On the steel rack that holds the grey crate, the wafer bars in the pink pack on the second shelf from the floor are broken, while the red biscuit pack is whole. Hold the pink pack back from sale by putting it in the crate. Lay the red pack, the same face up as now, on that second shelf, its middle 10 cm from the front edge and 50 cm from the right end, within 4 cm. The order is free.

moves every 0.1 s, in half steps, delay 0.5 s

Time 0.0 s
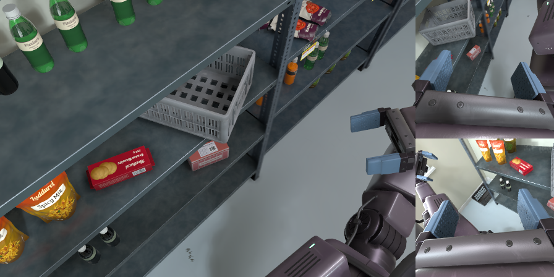C559 R567638330404529496502521598094e646686383 L492651264536534587581536453094e433687169

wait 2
R498502501
R497502503501500498500
R495504505499500496500
R492506506500498494500
R489508509500498494500e493500504
R488510511500498492500e488498507
R486514513501498490500e488498507
R486514513501498490500e490498505
R484518514501498488500e490500507
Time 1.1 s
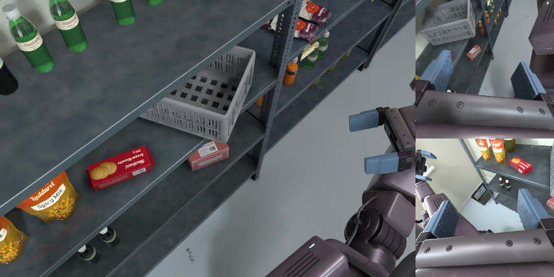C559 R567638330405530496502521598094e646686382 L492651264536534587581536453094e433687169

R479520517502496486500e490498507
R479522517501496484500e490498507
R478522519501496484500e488496507
R476526518501494482500e488496507
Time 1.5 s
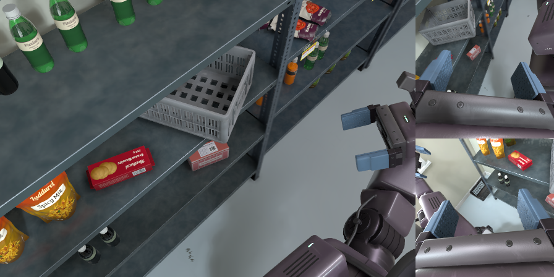C559 R564641333407536494502520598094e644686384 L492651264536534587581536453094e433687169

R474528518501494482500e483496510
R477530516502494480500e483496510
R477530516502492480500e480494511
R476534518502492478500e483494510
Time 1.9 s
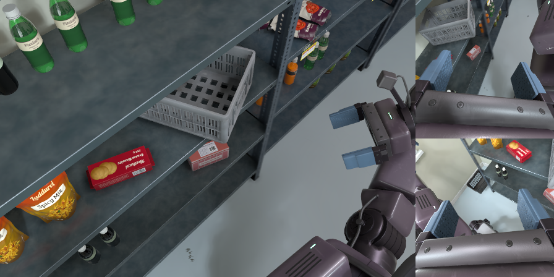C559 R560645336412546492501519598094e642685385 L492651264536534587581536453094e434687168

R474536518502490478500e479492509
R477536516503490476500e483490508
R477536514503490476500e481490509
R479538515501488475500e481490507
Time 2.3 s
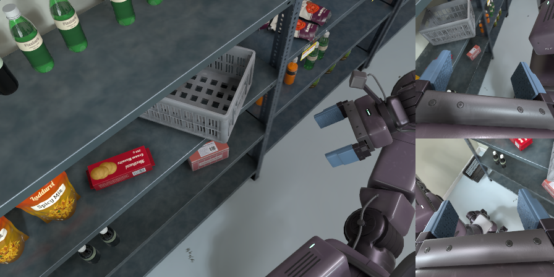C559 R555650339418556489500518598094e639684387 L492651264536534587581536453094e434687169

R479540515501488475500e483492508
R482540513501488475500e483492508
R484540512501486475500e482488505
R484540512501486473500e477488508
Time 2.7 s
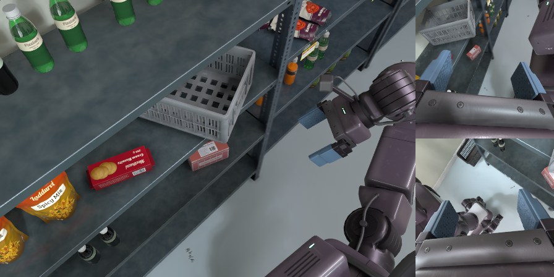C559 R550658343430569485496517598094e635683389 L492651264536534587581536453094e434687169

R486542513501486473500e477486506
R489540509501486475500e484486504
R493538509499486475500e485484502
R495536509499486475500e480484503
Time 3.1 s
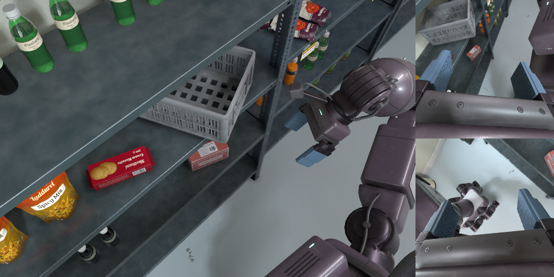C559 R546666346445581480490518598094e631681390 L492651265536534587581536453094e434687169

R495536509499486475500e484486504
R495536509498486477500e480486503
R500534508498486477500e485486502
R504530507498488479500e490484499
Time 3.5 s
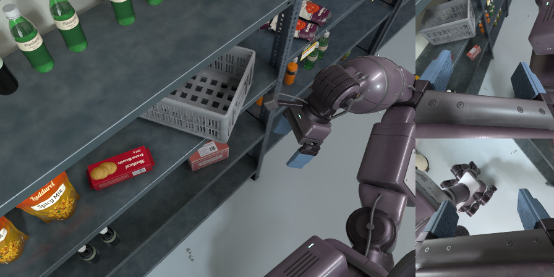C559 R543675348463590476483520597094e627678391 L492652265536534587581536453094e433687169

R504528509498488479500e492484500
R504528509498488479500e489486501
R504528509497490480500e487488501
R508524509497490480500e490486499
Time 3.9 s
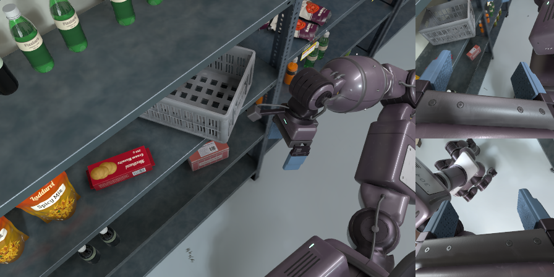C559 R542682350483594472478524594094e623675392 L492652265536534587581536453094e433687169

R509520507497492482500e492484498
R509518507496492484500e492486498
R509518507496492484500e492490500
R508516509496492484500e492488500
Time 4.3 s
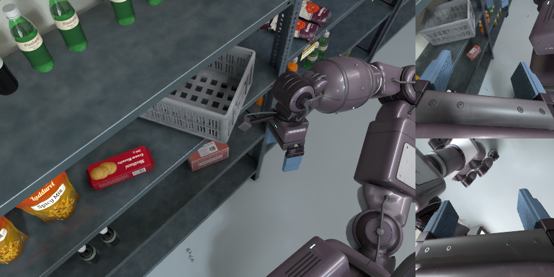C559 R542688352501595469473530592094e620672392 L492651265536534587581536453094e434687168

R509514507498494487500e494488498
R509510505497496489500e496490499
R507510504496496491500e496492499
R505510505498496491500e496492499
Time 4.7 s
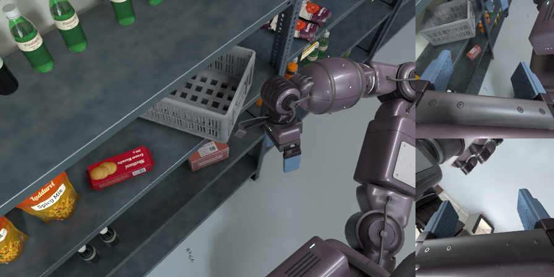C559 R544693353515593467472536589094e619669391 L492651264536534587581536453094e434687169

R505508504498496493500e498492499
R506504502497498495500e498496499
R505504504499498496500e498498499
Re498498501
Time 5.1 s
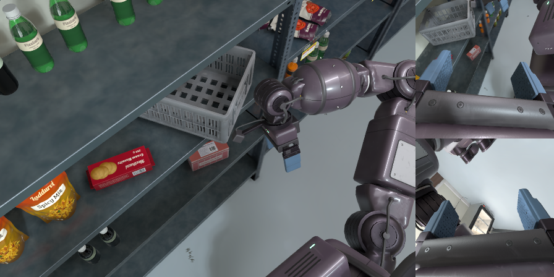C559 R546696355526590466472541587094e617667391 L492651264536534587581536453094e434687168

R500500500501500498500
R501500498
hold
hold
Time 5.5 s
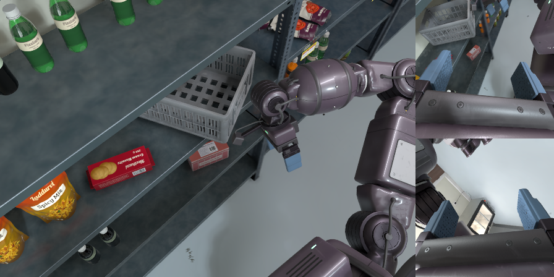C559 R547697355531588465472544585094e617666390 L492651264536534587581536453094e434687168

hold
R478510504501500504500
R452524509502498509500
R426538512502498513500e446502514
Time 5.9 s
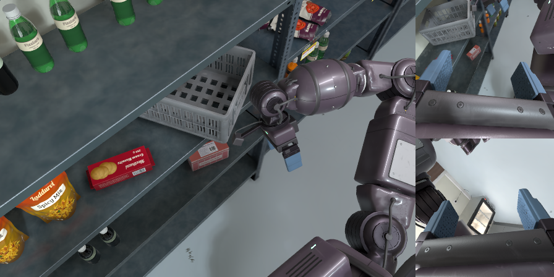C559 R547698356533588465472544585094e616665390 L492651264536534587581536453094e434687168

R411544514504498516500
R404546514505498518500
R400546515503500520500
R400548515503500520500
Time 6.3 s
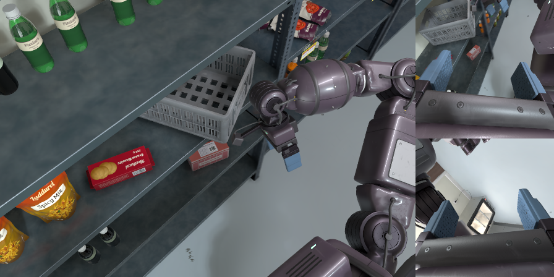C559 R546698356532588465472544585094e615666391 L492651264536534587581536453094e434687168

R398550515501500519500e427520508
R396550514500500521500e430520505
R396546514500500523500e432524504
R398544515500500523500e433528502
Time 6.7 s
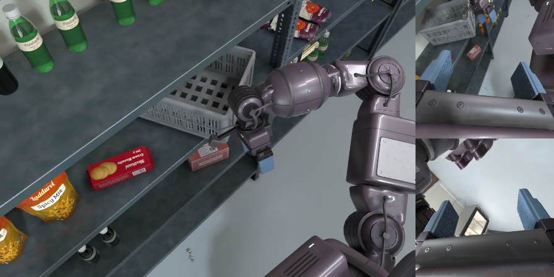C559 R529707359523592468466539586094e602667394 L492651265536534587581536453094e433687169

R396544516502502521500
R393542517502504521500
R393538517504502522500
R393534519504502522500
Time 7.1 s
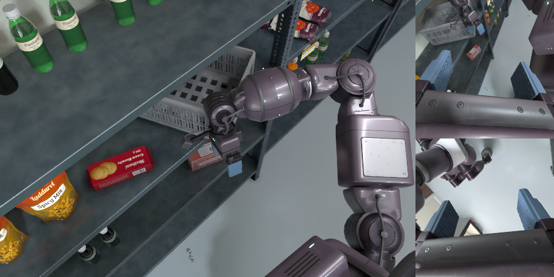C559 R508717362511594468461533586094e587672396 L492651265536534587581536453094e433687169

R393532519507504521500
R392528521507504521500e427522477
R390524521507504519500
R390516523510506517500
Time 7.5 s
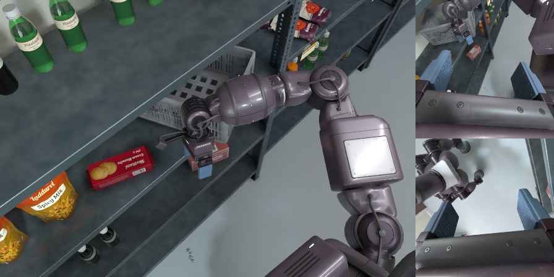C559 R486726365497595469457527586094e573678395 L492651265536534587581536453094e433687169

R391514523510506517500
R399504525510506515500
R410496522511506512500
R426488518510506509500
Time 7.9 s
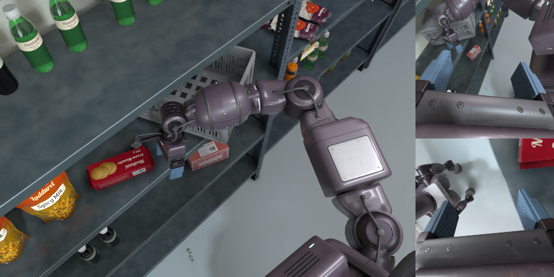C559 R464733368483594472455518588094e558684392 L492651265536534587581536453094e434687169

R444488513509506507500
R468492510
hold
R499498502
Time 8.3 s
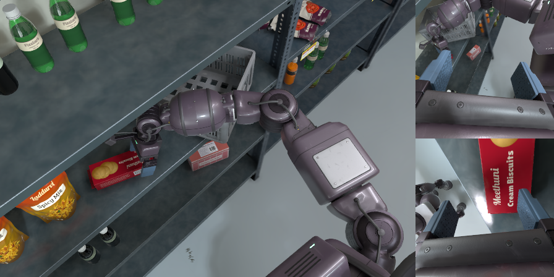C559 R442736373471593478457508590094e542689384 L492652265536534587581536453094e434687168

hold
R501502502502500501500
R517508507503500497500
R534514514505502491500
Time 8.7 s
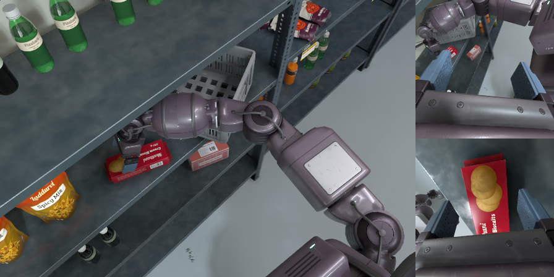C559 R430734376467593485460501592094e532689377 L492651265536534587581536453094e434687168

R548514520506502487500
R554512522507502483500
R552508523507502483500
R541504518504502487500
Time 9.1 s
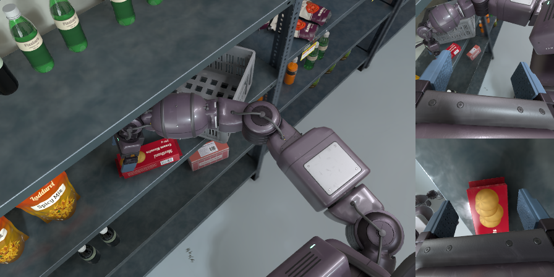C559 R430734376466593485460500592094e532689377 L492651264536534587581536453094e434687168

R524500509502500492500
hold
hold
hold
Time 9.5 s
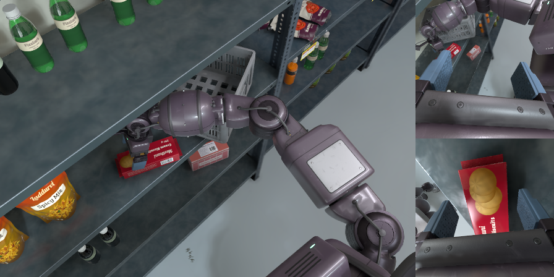C559 R440737380476597490461500592094e538687382 L492651264536534587581536453094e434687168

R483506493498500501500
R466510488498502501500
R459504484
R465492486502502499500
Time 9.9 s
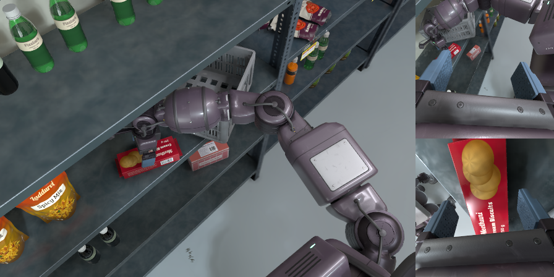C559 R444737382480598492462500592094e540686383 L492651264536534587581536453094e434687168

R482490491502502499500
R495496496
hold
hold
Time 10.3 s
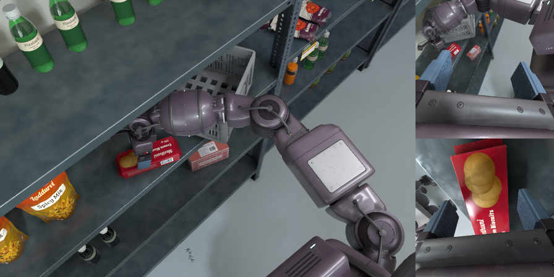C559 R440739381480597491462501593094e537688381 L492651264536534587581536453094e434687168

hold
hold
R500498500
hold
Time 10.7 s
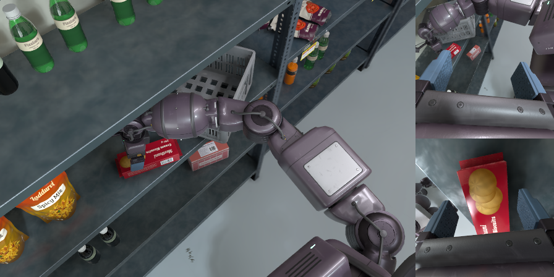C559 R436737379480598492463500593094e532688377 L492651264536534587581536453094e434687168

hold
hold
R511506505506500502500
R526510512509500505500
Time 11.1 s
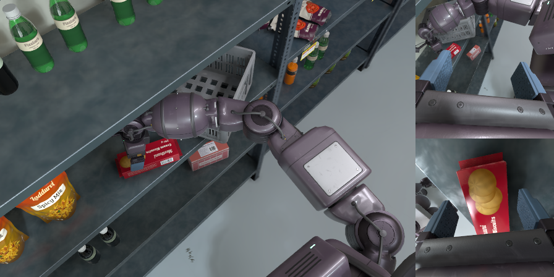C559 R436737379480598492463500593094e532688377 L492651264536534587581536453094e434687168

R543508516507500504500e546482534
R551500519
R547494518497500497500
R537490515491500495500
R521494508
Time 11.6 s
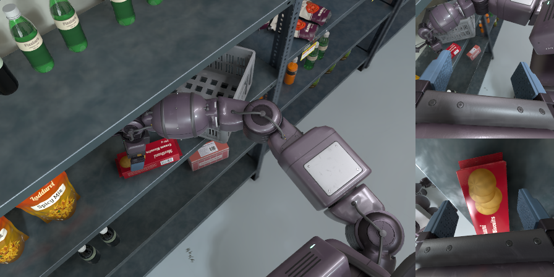C559 R437738379480598493463499593094e533687377 L492651264536534587581536453094e434687168

R507498504496500499500
hold
hold
hold
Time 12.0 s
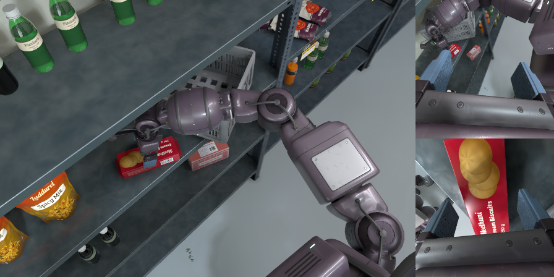C559 R446738383479598496463496593094e542684384 L492651264536534587581536453094e434687168

hold
hold
R498502499
hold
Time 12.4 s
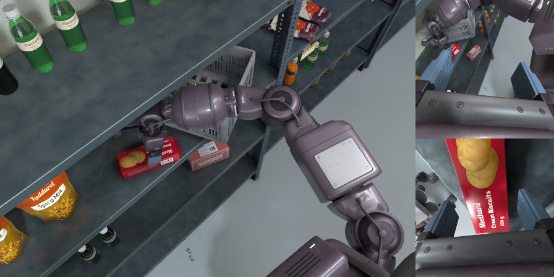C559 R449737384480598492463500593094e545684385 L492651264536534587581536453094e434687168

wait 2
R491512495
R479528492
R472540488501500498500
R474542490
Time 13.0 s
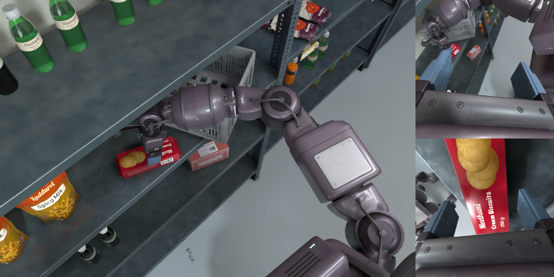C559 R449738384480598492463500593094e544685385 L492651264536534587581536453094e434687168

R483544493502500499500
R491544495
R492538498
R492528498
R496516499
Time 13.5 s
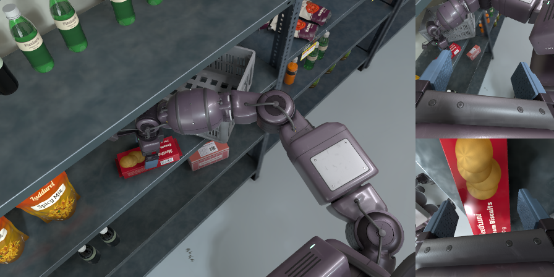C559 R445742383481598492463500593094e540688383 L492651265536534587581536453094e434687168

hold
hold
R500502500500500500460
R500502500500500500460
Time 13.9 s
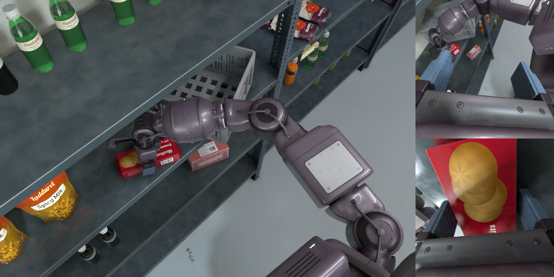C559 R442751381481598493463499593094e537693381 L492651264536534587581536453094e434687168

R500502500500500500460
hold
hold
R499500502502500501463
hold
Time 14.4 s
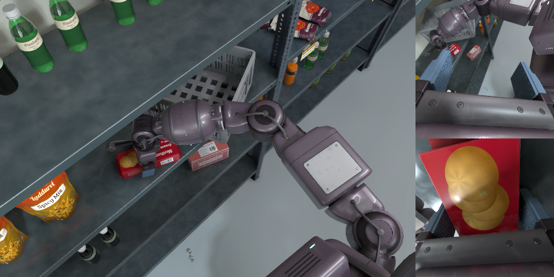C559 R442753381481598493463500593094e536694381 L492651264536534587581536453094e434687168

hold
hold
hold
R499498502
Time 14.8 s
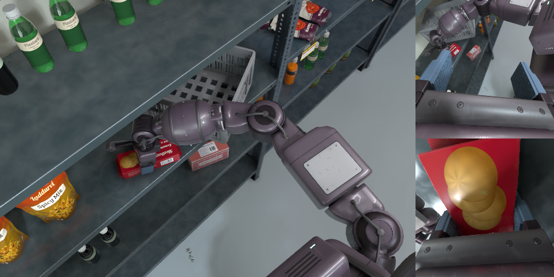C559 R442753381482598493463500593063e536694381 L492651264536534587581536453094e434687168

R500488500
R498474499500500500490
R498464499
R501464498
R504464499499500502500
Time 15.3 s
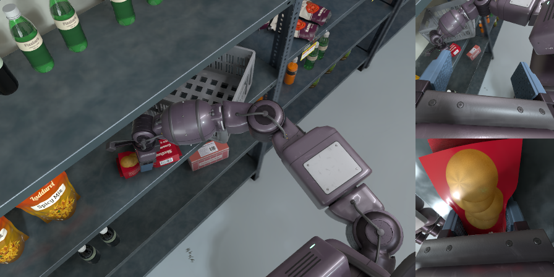C559 R442753381482598493463500593052e536694381 L492651264536534587581536453094e434687168

R504466499
R502478501
hold
hold
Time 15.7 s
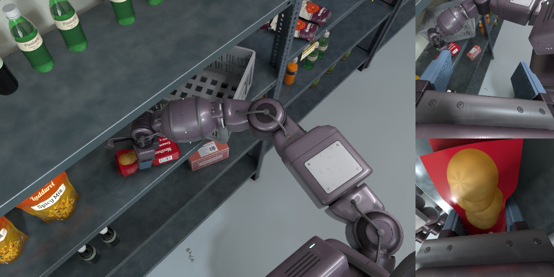C559 R442748381481598493463499593050e536692381 L492651264536534587581536453094e434687168

hold
hold
hold
hold
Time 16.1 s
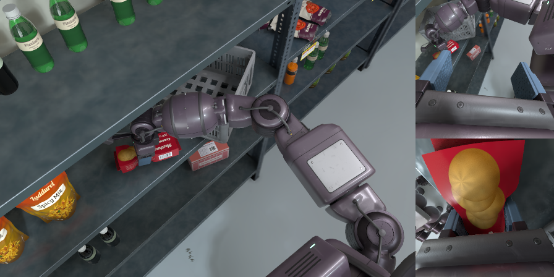C559 R442743381480598493463499593049e538688382 L492651264536534587581536453094e434687168

R502498501
hold
hold
hold
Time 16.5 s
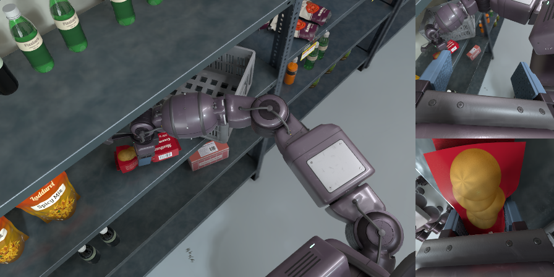C559 R442743381480598493463499593049e537689382 L492651264536534587581536453094e434687168

hold
hold
hold
hold
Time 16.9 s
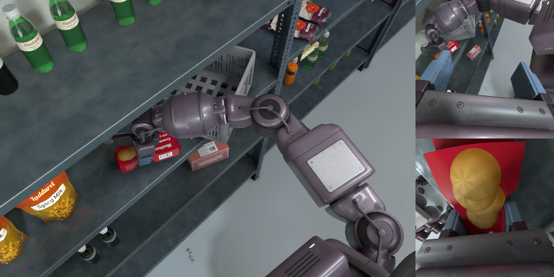C559 R443743381481598493463499593049e538688382 L492651265536534587581536453094e434687168

hold
hold
hold
hold
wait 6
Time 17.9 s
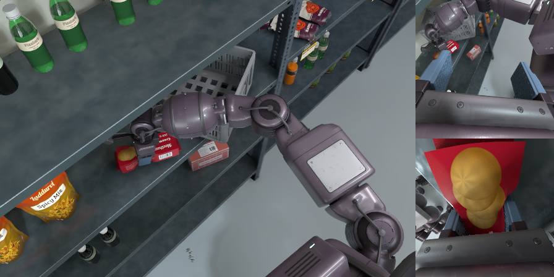C559 R443743381481598493463499593049e538688382 L492651265536534587581536453094e434687168

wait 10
R503498497500498500500
R518498482498496499500
R537498465498492499500
R556500449498488499500e547478526
R568500436500486500500e552474527
R574506430500486500500e555478526
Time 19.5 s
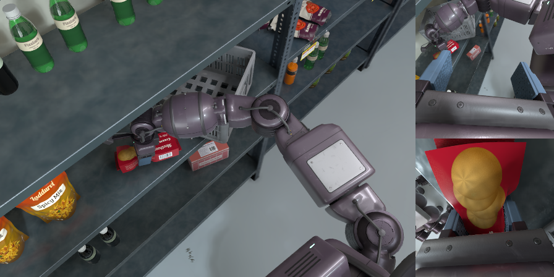C559 R443743381481598493463499593049e538688382 L492651265536534587581536453094e434687168

R577512428500488500500e551484525
R577522433500488500500e546490521
R576532437501490498500e539498517
R572544444501492498504e532504513
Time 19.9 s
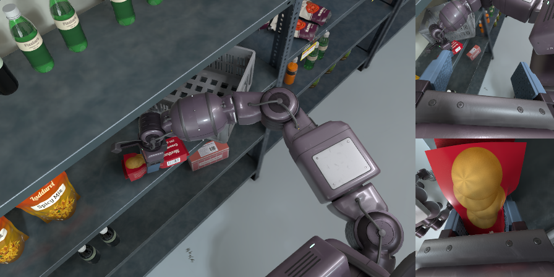C559 R451743373481598491457500590049e544686385 L492651265536534587581536453094e434687168

R569558449e526512512
R566570459501498498500
R562578466
R559584475500502500500
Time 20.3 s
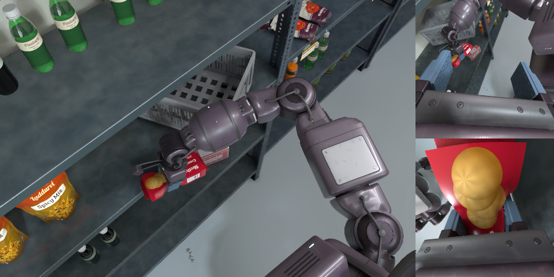C559 R467747359481598490449499586049e555682391 L492651265536534587581536453094e433687169

R555588480498506499500
R551590488498510501500e514546510
R546594492499512502500e514550508
R543594496499514504500e517558507
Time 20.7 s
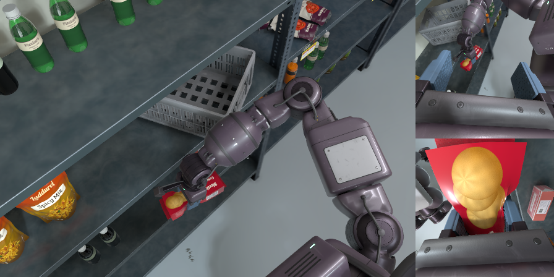C559 R483762348482598490447499585050e561687394 L492651265536534587581536453094e434687168

R543592496499514504500e519564505
R538586496500516506500e521566506
R532576499500516506500e522562502
R525562499500514506500e521554500
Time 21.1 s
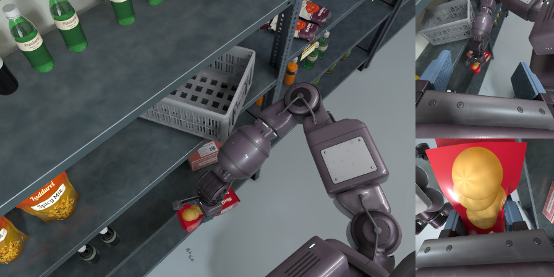C559 R493778345481598490451500587049e564694396 L492651265536534587581536453094e433687169

R521546500501512504500e519544499
R513528499e511526499
Re502510499
hold
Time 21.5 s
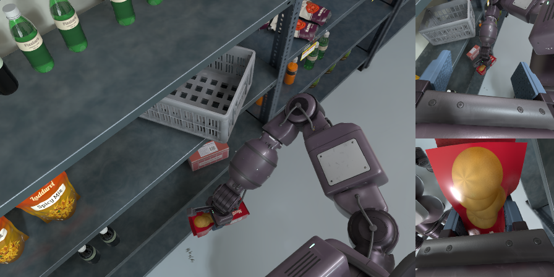C559 R501798345476597492461498592049e568707397 L492651265536534587581536453094e433687169

hold
hold
hold
hold
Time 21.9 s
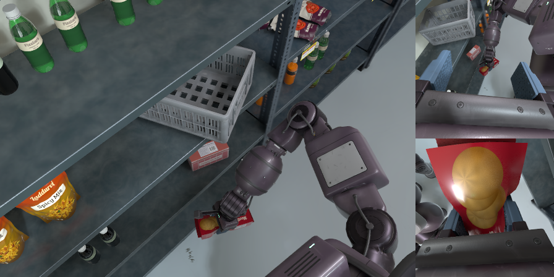C559 R504806345474596493468498595049e571717397 L492651265536534587581536453094e433687169

hold
hold
hold
hold
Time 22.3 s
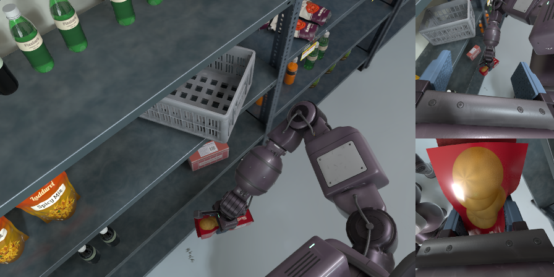C559 R504806345474596493468498595049e571717397 L492651265536534587581536453094e434687169

hold
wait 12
R501506498 L498506501
R503522497e495524509 L494520507499500498500e488518511
R505542495499500498500e490552520 L491536510497500497500e478538525
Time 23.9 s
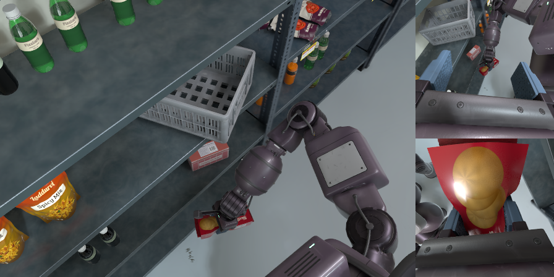C559 R504806345474596493467498595049e571717397 L492651265536534587581536453094e433687169

R505558497497500497500e490572528 L488550511e469554535
R500560500e492578527 L493556509498500499500e467560536
R500548500500500500500e493572525 L502550499e470556533
R501540498e491566524 L505544497e472550532
R500540500e491564524 L502542501e472548532
R499540502e493564525 L502540499e474544532
